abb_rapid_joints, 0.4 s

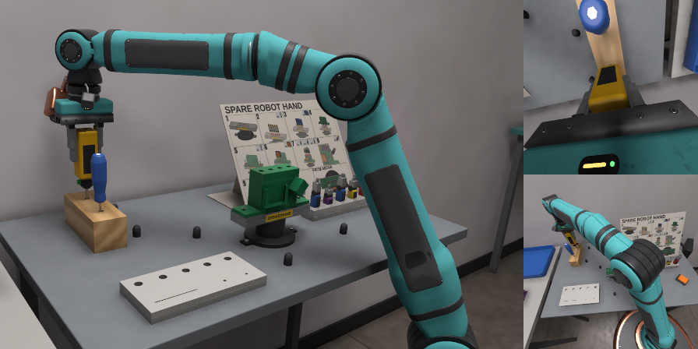R joints -46 21 71 0 88 42, 630 581 172, 0 0 -100, -7 100 0, 42. Camera -465 864 474, 79 -54 -29, -55 -83 7
MoveAbsJ [-45.6,21.5,70.7,0.1,87.7,41.6], vmax, fine, tool0;
g_MoveTo 41.8;

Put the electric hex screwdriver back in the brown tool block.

MoveAbsJ [-45.6,21.5,71.0,0.1,87.4,41.6], vmax, fine, tool0;
g_MoveTo 31.7;
